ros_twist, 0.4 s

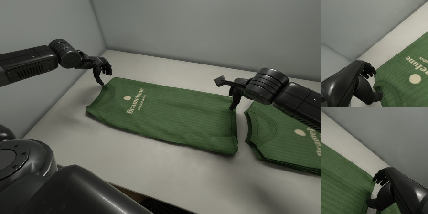R 554 -14 105, 6 2 -100, 98 20 7, 52, tips 15 13 124, 21 80 125, 4 80 125, -13 81 121, -28 83 109. L 434 533 101, 5 1 -100, -98 -20 -5, 52, tips 15 -13 124, 21 -80 125, 4 -80 125, -13 -80 122, -28 -82 110. Base. Head 29 49. Camera 88 40 557, 54 31 -78, 48 -88 -3

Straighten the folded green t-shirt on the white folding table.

right_twist: {linear: {x: 0.106, y: 0.019, z: -0.015}, angular: {x: -0.02, y: 0.04, z: 0.00}}
right_gripper: {position: 0.052}
right_thumb: {thumb_x: 0.000, thumb_y: 0.000, thumb_z: 0.000}
right_index: {index_x: 0.000, index_y: 0.000, index_z: 0.000}
right_middle: {middle_x: 0.000, middle_y: 0.000, middle_z: 0.000}
right_ring: {ring_x: 0.000, ring_y: 0.000, ring_z: 0.000}
right_little: {little_x: 0.000, little_y: 0.000, little_z: 0.000}
left_twist: {linear: {x: 0.103, y: 0.015, z: -0.017}, angular: {x: -0.01, y: 0.01, z: 0.00}}
left_gripper: {position: 0.052}
left_thumb: {thumb_x: 0.000, thumb_y: 0.000, thumb_z: 0.000}
left_index: {index_x: 0.000, index_y: 0.000, index_z: 0.000}
left_middle: {middle_x: 0.000, middle_y: 0.000, middle_z: 0.000}
left_ring: {ring_x: 0.000, ring_y: 0.000, ring_z: 0.000}
left_little: {little_x: 0.000, little_y: 0.000, little_z: 0.000}
cmd_vel: {linear: {x: 0.000, y: 0.000}, angular: {z: 0.000}}
head: {pan: 0.00, tilt: 0.00}
